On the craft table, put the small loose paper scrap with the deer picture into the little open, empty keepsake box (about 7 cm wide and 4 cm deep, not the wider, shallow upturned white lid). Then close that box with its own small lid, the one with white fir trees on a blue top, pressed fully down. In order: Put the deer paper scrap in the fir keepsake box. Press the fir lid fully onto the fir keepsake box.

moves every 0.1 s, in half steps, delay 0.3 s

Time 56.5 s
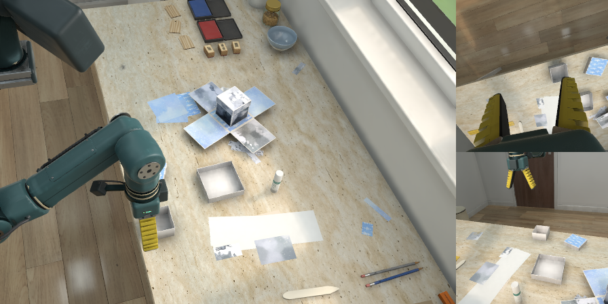C551 R481737388500600500469500595092e414702365

hold
R512502503500512500500
R533504507500528500490
R552506509500542500500
R561508511500552500486
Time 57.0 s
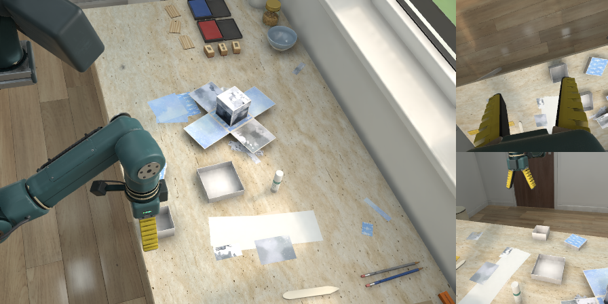C551 R482737388500600500472500596092e415702365

R564510512500556500500
R567508512500556497486
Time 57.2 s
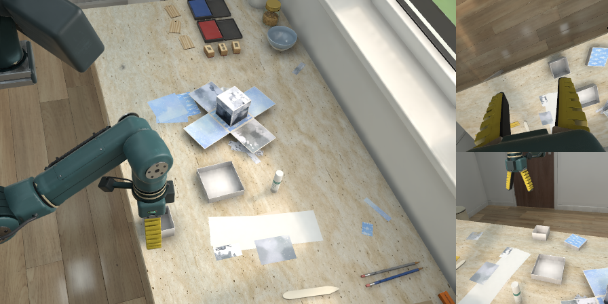C551 R488738389500600500487500599082e419701368

R567508512500558497500e553478520
R564510512502558499486e554476522
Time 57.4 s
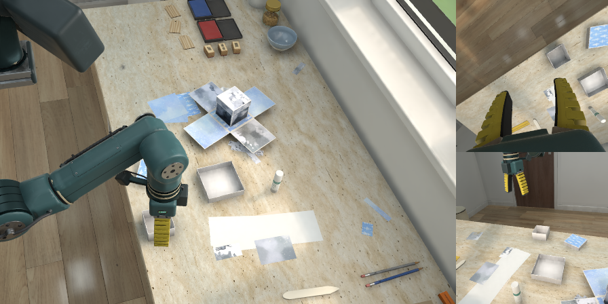C551 R496739391499600500514500599070e426699370

R565510513500556497500e556476521
R567510512499556498492
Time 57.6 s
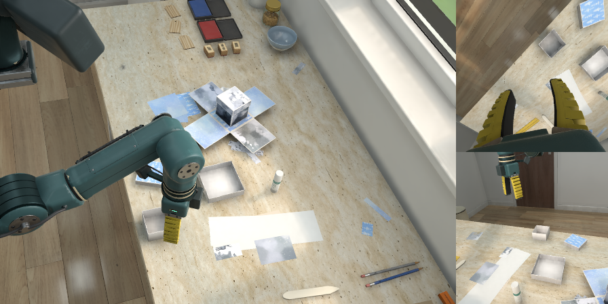C551 R502740391499600500530501595063e432697373

R567508512500558497500
R567508512500558497500
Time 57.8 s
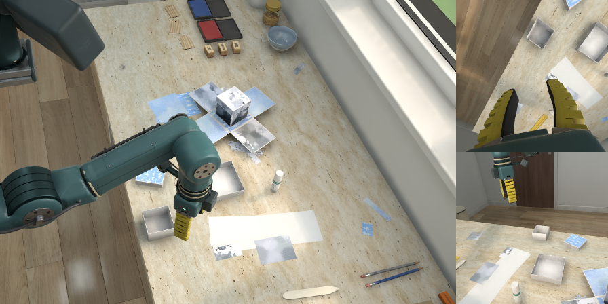C551 R509741393499600500550501587053e438694375

R564510512500556497500
R568508514500556497500
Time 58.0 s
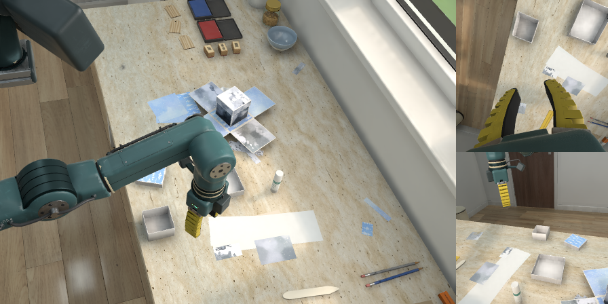C551 R516742394499600500567501574049e444691377

R558508511500550497500
R547506509500540497500
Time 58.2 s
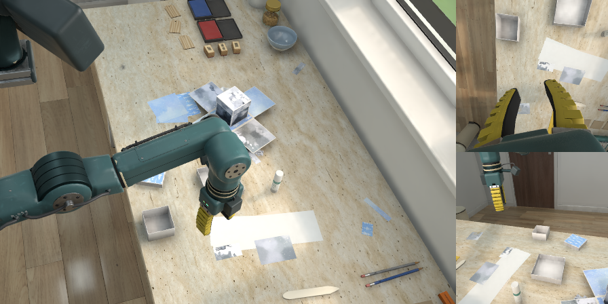C551 R523743396499600500582501558049e451687379

R529506505500526497500
Re510516503
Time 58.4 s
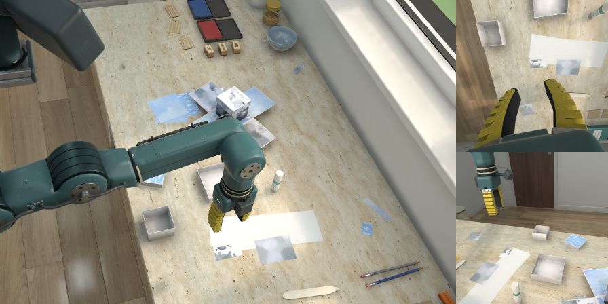C551 R530744397499600500591501541049e457682382

R503502500502502499500
hold
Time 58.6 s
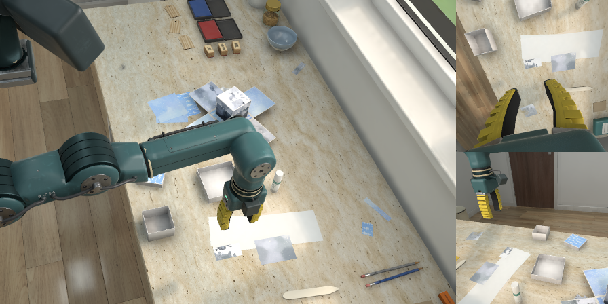C551 R534744398500600500595501531049e461678383

hold
R500504500
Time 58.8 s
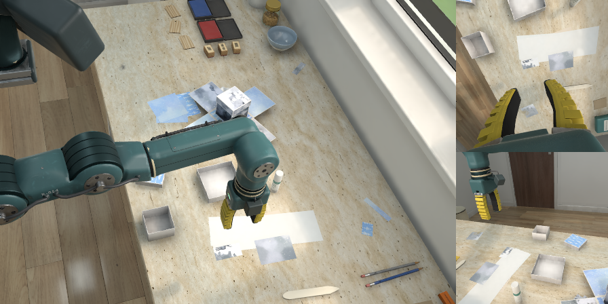C551 R534745398500600500595500530049e461680383

R500514500e498528501
R500526500e498542501
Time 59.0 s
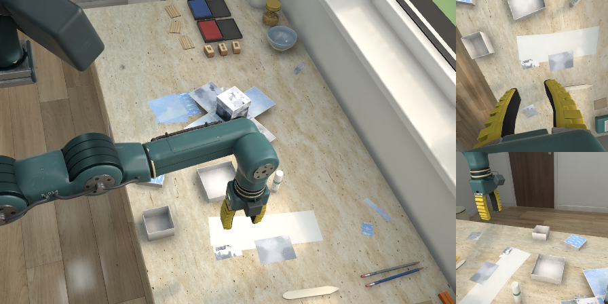C551 R534745398500600500595500530049e461680383

R497538500e498544501
R501544502e501542502
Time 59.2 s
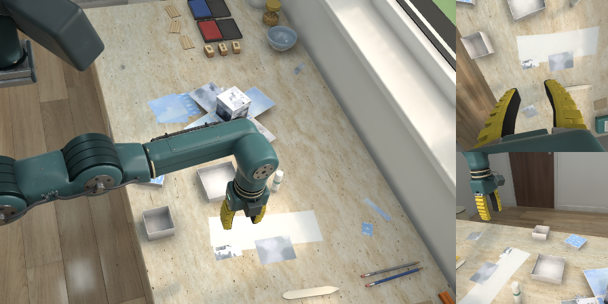C551 R534747398500600500595500530049e461682382

R500556500e501548502
R500554500e501548502
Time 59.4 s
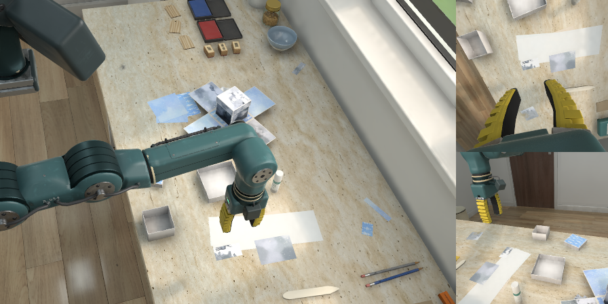C551 R534750398500600500595500530049e461687382

R500548500e500546500
R501540502e500542500
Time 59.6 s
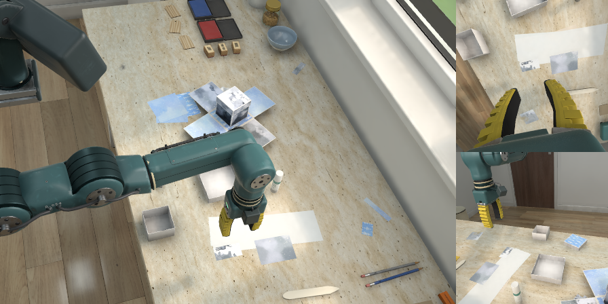C551 R534758398500600500595500530049e461692383

R500540500e500540500
R500540500e500540500
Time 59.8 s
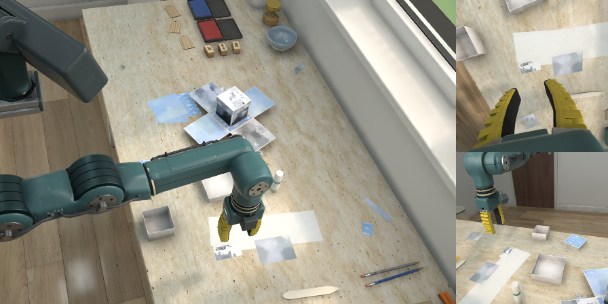C551 R534761398500600500595500530049e461697383

R500538500e500540500
R500538500e500540500
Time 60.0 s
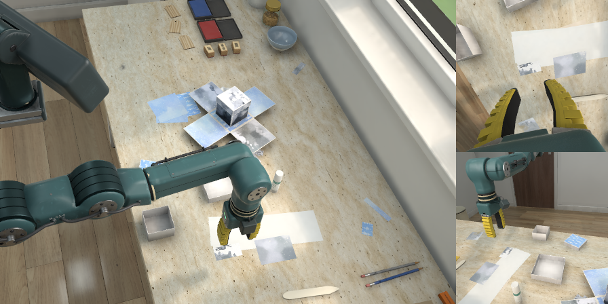C551 R534766398500600500595500530049e461702383

R500540500e500540500
R500538500e500540500
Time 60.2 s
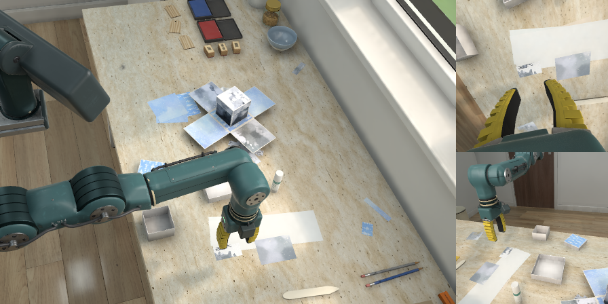C551 R534771398500600500595500530049e461706383

R500538500e500538500
R500538500e500536500
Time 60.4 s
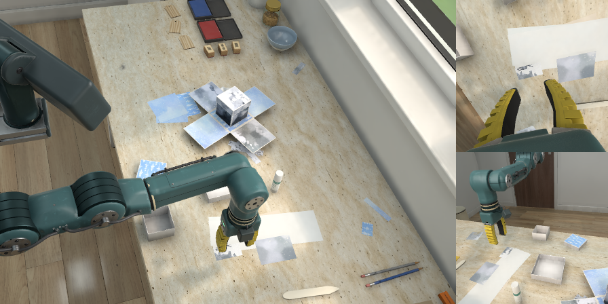C551 R534776398500600500595500530049e461711383

R500530500e500534500
R500518500e500528500
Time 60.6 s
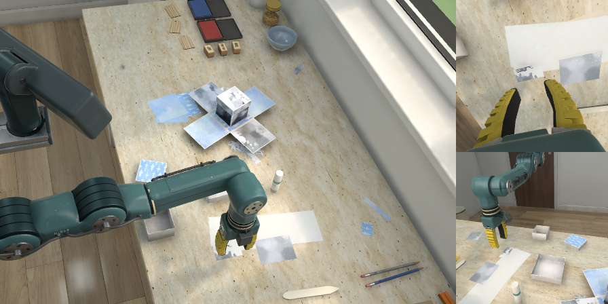C551 R534779398500600500595500530049e461715383

Re501516502
hold
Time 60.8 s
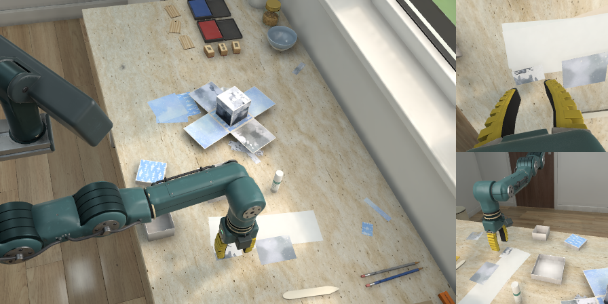C551 R534783398500600500595500530049e461719383

hold
hold
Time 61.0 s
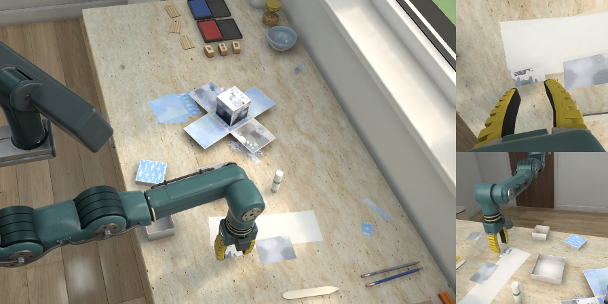C551 R534783398500600500595500530049e461721382

hold
R500502500
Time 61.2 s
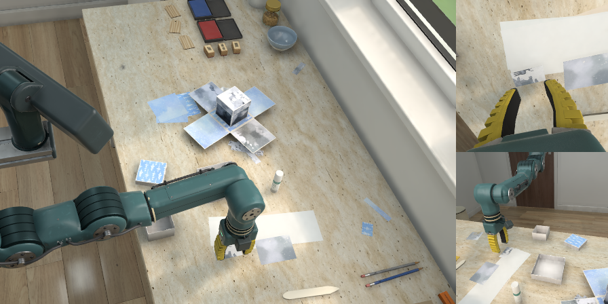C551 R534783398500600500595500530049e461721382

R499506498
R499510498
R499512498
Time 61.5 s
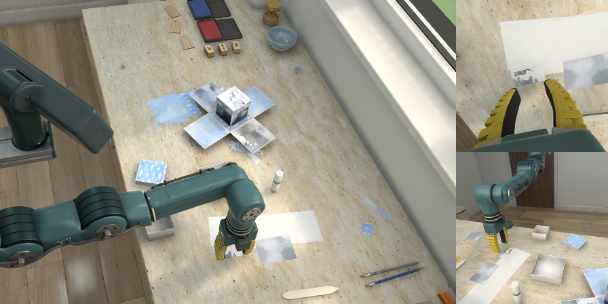C551 R534783398500600500595500530049e461721382

R499510498
R499510498498502501500
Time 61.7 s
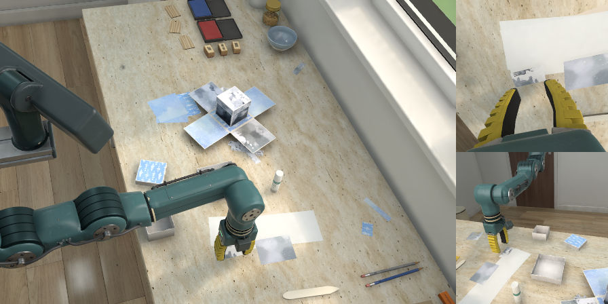C551 R534785398500600500595500530049e461721382

R499510498
R500510500
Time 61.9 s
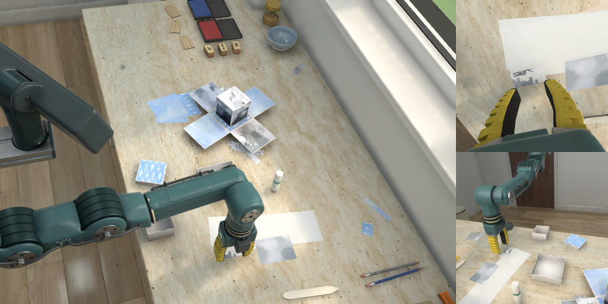C551 R534785397500600500595500530049e461722382

R499512498
R499512498
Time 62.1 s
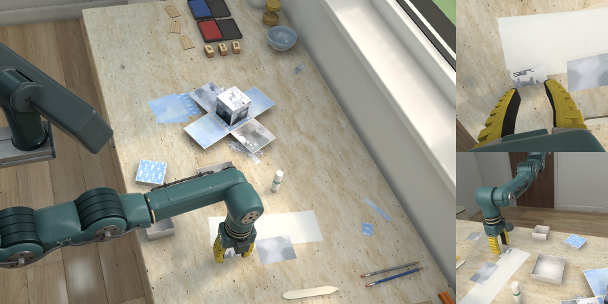C551 R534786397499600500596501529049e461722382

R502510499
R500510500
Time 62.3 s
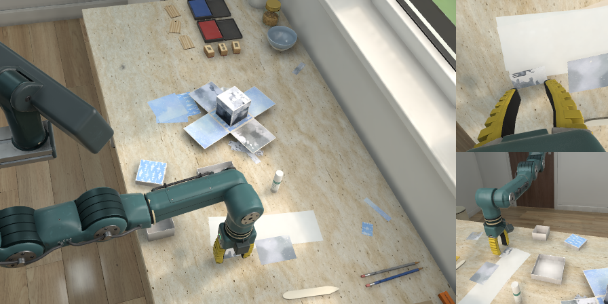C551 R533788397499600500596501529049e461722382

R500512500
R500514500
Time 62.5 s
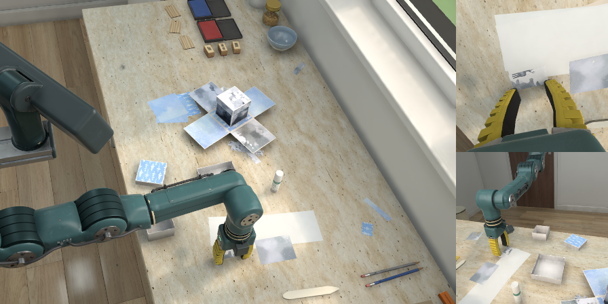C551 R533789397499600500596501529049e461722382

R500512500
R499500498
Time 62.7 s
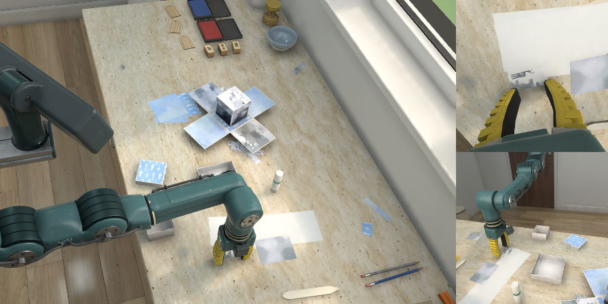C551 R533790397499600500596501529049e461723382

hold
hold
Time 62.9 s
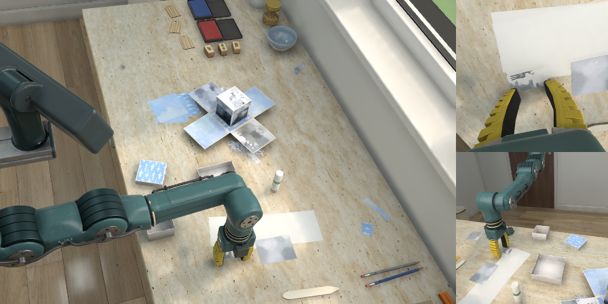C551 R534790397500600500596500529049e461722383

hold
R498500501
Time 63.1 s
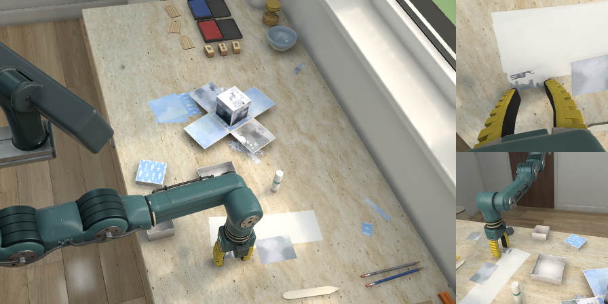C551 R534790397500600500596500529049e461722382

hold
R500502500
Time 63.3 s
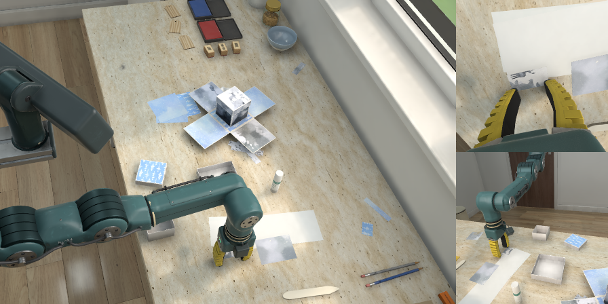C551 R534790397500600500596500529049e461723382

R500504500
R500506500
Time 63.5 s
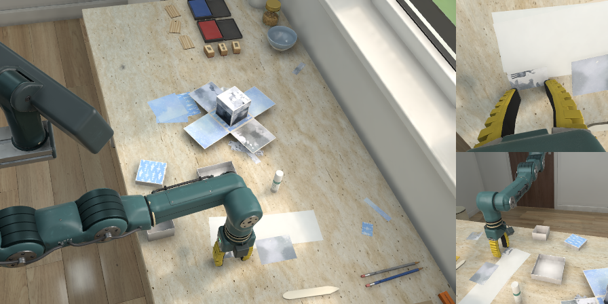C551 R534790397500600500596500529049e461723382

hold
R497508500500500500490
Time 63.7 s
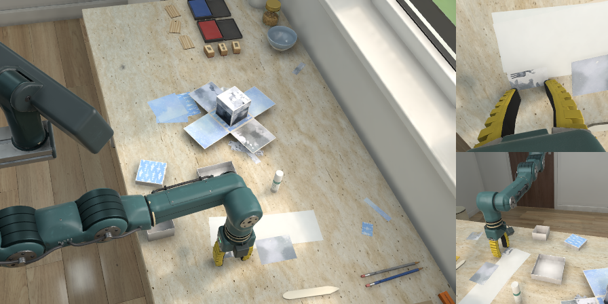C551 R534790397500600500596500529049e461723382

R497510500500500500490
R497510500500500500490
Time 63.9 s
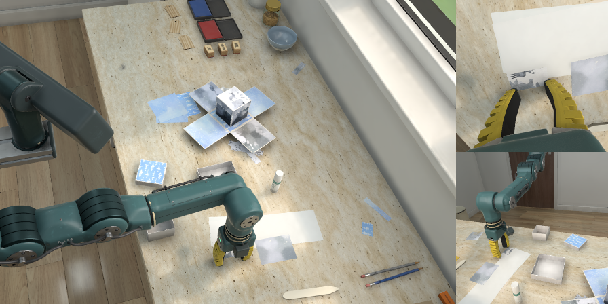C551 R534790397500600500596500529049e461722383

R496510498498500501490
R493510498498500501490
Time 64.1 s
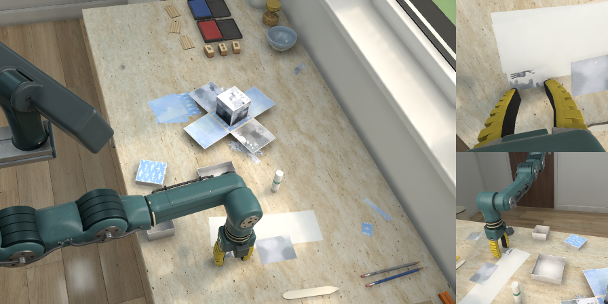C551 R534790397500600500596500529041e461723382

R494510499500500500490
R494510499500500500490
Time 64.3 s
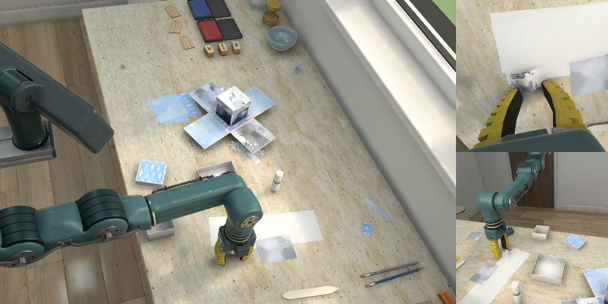C551 R534791397500600500596500529034e461723382

R496508498500500503490
R496508498500500503490
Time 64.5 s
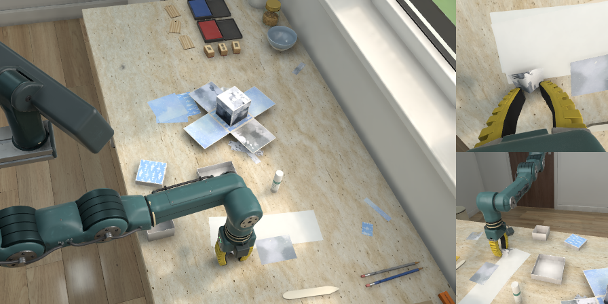C551 R534791397501600500596499529023e461723382

R497508500500500500491
R496506498500500500492
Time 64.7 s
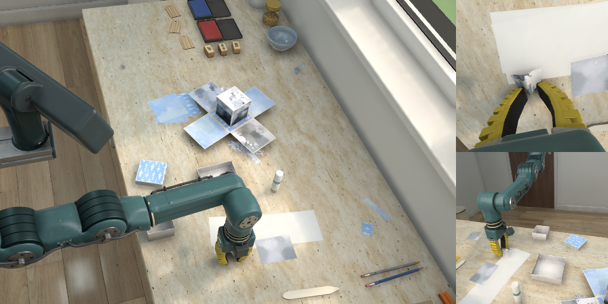C551 R534791397500600500596500529017e461723382

R496506498498500501495
hold
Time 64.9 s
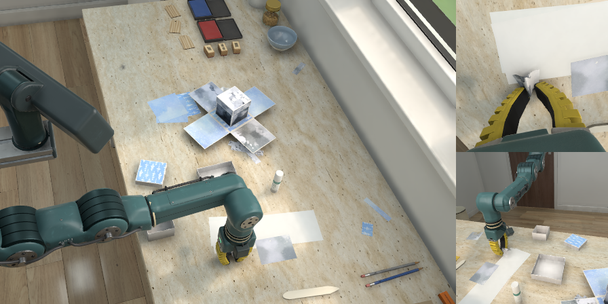C551 R534791397500600500596500529006e461723382

hold
R497490500
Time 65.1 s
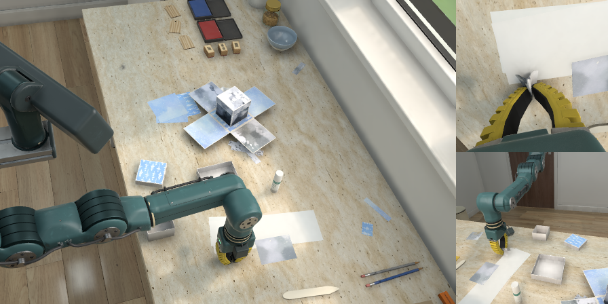C551 R534791397500600500596500529002e461723382

R497474500
R500458500
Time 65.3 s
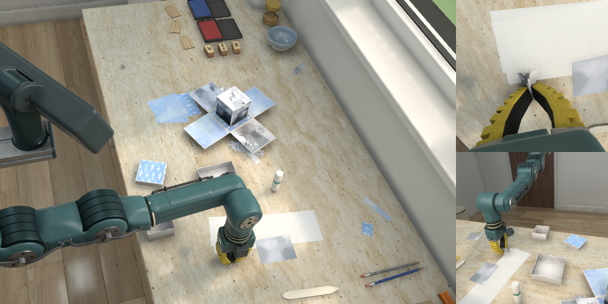C551 R534791397500600500596500529002e461723382

R501450502
R501458502
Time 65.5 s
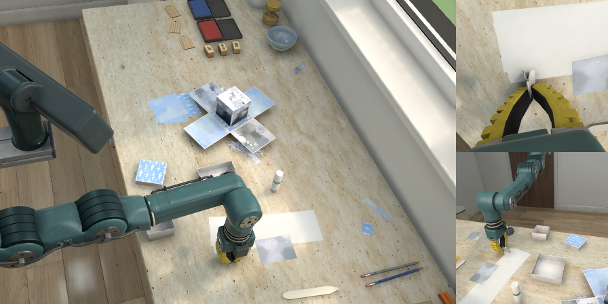C551 R533789397500600499596500529001e461723382

R500472500
R500484500
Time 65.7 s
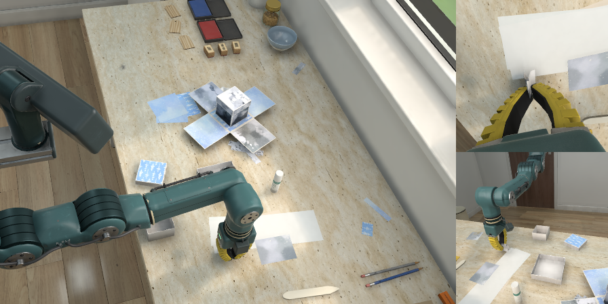C551 R534782397500600500596500529001e460722382

hold
hold
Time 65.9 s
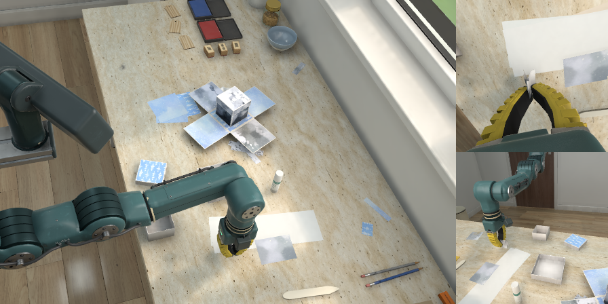C551 R534779397500600500596500529001e460721382

hold
R485488504
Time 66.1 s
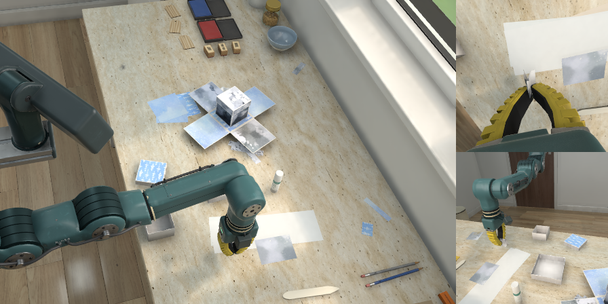C551 R534779397500600499596500529001e460720382

R469474509
R446468515
R431468522
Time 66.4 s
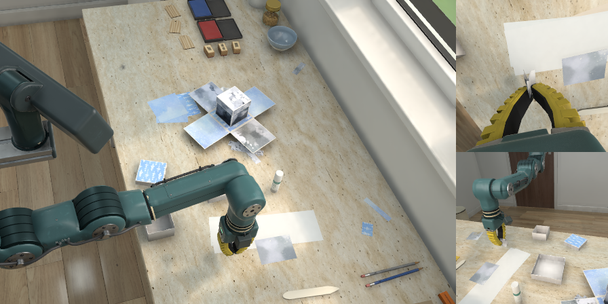C551 R532778397500600499596500529001e459721382

R418476524
R411488528
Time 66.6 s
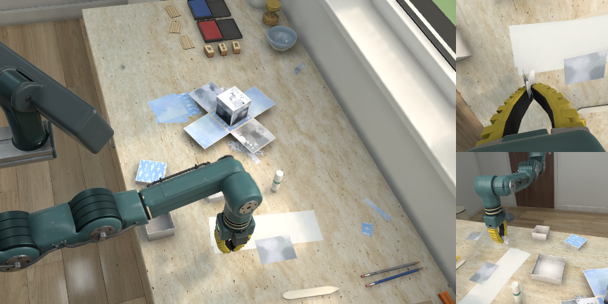C551 R529775398500600500596500529001e454725382

R409496529
R409500529
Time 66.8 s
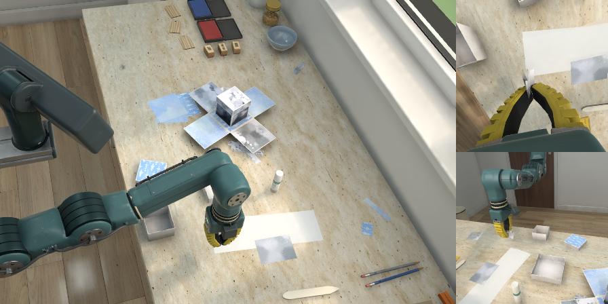C551 R521772401501600500596499529001e448729382

R412504526
R418506524
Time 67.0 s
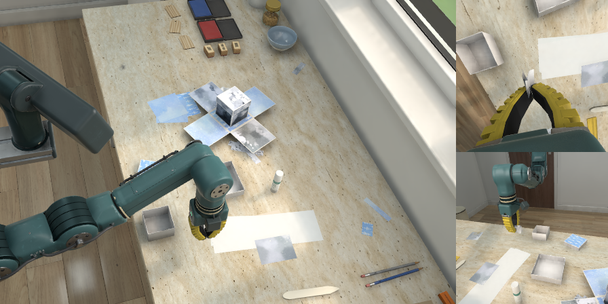C551 R508771405501600500596499529001e440734381

R435506520
R454504515
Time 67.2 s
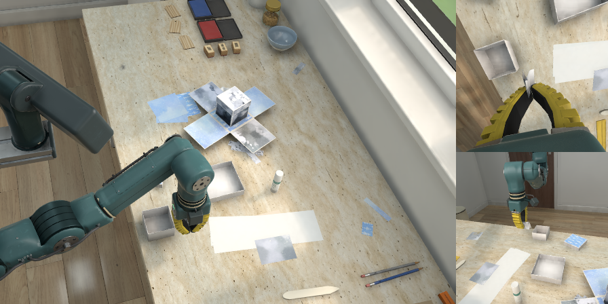C551 R501771407501600500596499529001e433737380

R474502509
R486502505
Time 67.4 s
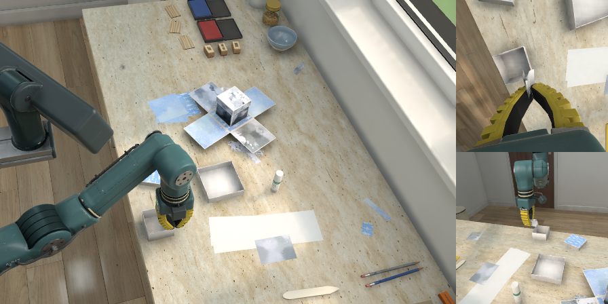C551 R491772410501600500596499529001e427738379

Re484458489
Re487456490
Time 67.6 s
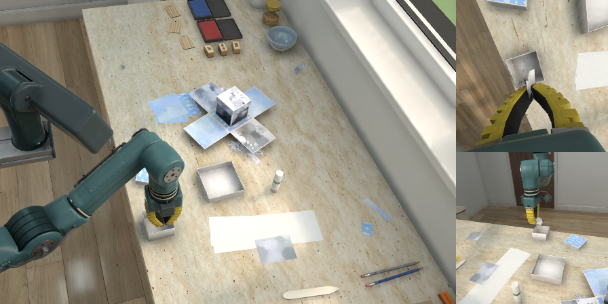C551 R488772411500600499596500529001e425738379

R500500500
Re487458490
